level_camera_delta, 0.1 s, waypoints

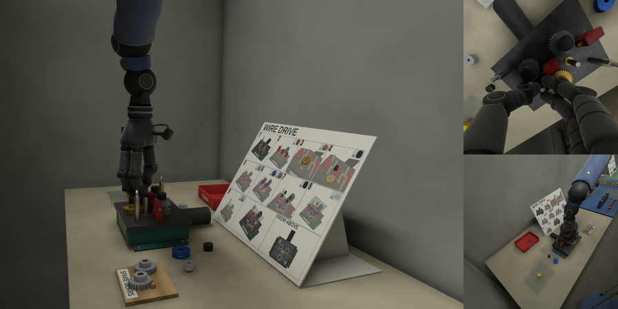R -223 226 935, -1 100 0, -31 -1 -95, 0, tips 0 -11 175, 15 11 178, -15 10 178. Camera 323, 0 14 99, 100 -3 0

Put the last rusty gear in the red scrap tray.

R499478498501501500501t500519489i500483491m500483491
